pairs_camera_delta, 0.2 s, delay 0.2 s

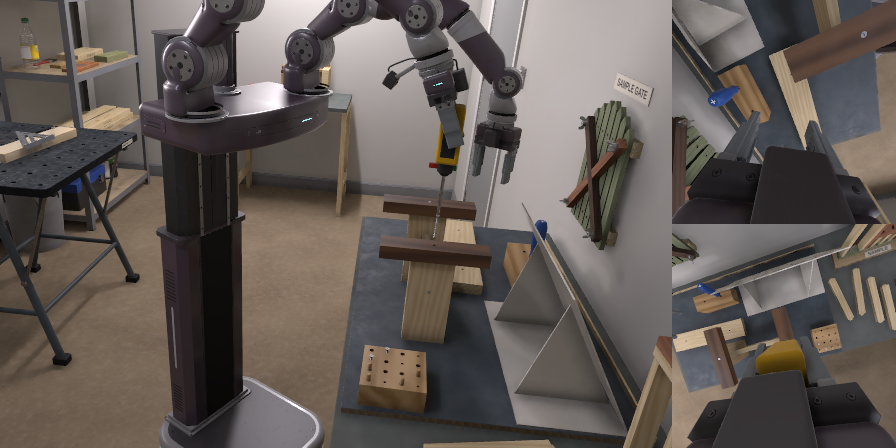R 220 -161 1054, 32 89 31, -21 39 -90, 46. L 380 -121 1404, -7 92 39, -77 -30 56, 66. Base. Camera 1572, 6 -91 -41

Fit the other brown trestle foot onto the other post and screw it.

R: position x=+1 y=+5 z=+4 grip=-10 | L: position x=+0 y=+0 z=+0 | base forward=+0 left=+0 turn_left=+0.0
